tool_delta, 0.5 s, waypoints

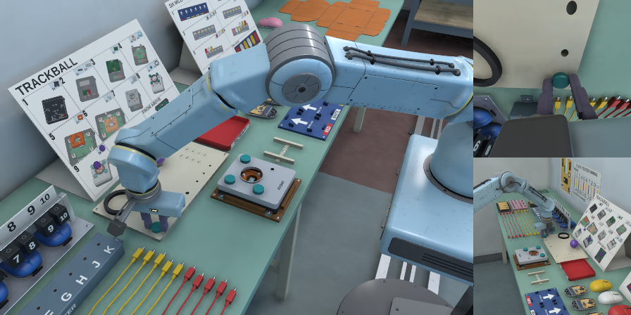R -182 654 556, 0 100 0, 98 0 -20, 25. Camera 680, 0 65 76, 100 0 0

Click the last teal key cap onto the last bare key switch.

R503503482500500499492
